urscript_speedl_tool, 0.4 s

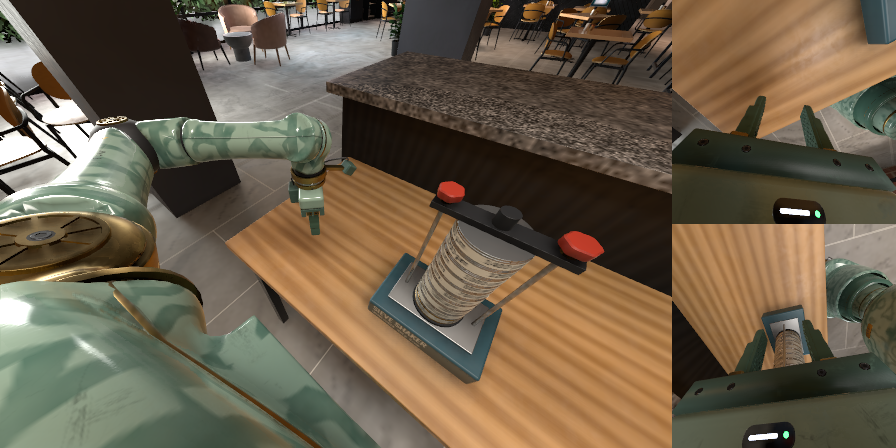R 373 196 54, -1 100 0, -64 0 -77, 51. L -52 401 369, 1 100 0, 12 0 -99, 50. Base. Camera 575, 0 74 67, 100 0 0

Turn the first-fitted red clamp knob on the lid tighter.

speedl(in_tool([0.169, 0.028, 0.037, 0.00, 0.00, -0.50]), a=5) # right
rq_move(138) # right
speedl(in_tool([0.000, 0.000, 0.000, 0.00, 0.00, 0.00]), a=5) # left
rq_move(140) # left
set_base([0.000, 0.000, 0.000])
